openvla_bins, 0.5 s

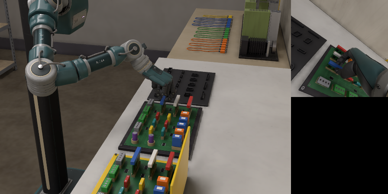R 70 3 1417, 10 87 48, 97 3 -25, 6, tips 15 35 124, 22 56 126, 7 56 124, -10 43 56, -22 42 51. Base. Camera 697, 0 -90 -44

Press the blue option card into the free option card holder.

128 121 124 128 128 128 0 128 129 127 129 130 129 128 127 128 128 128 128 128 128 128 128 128 128
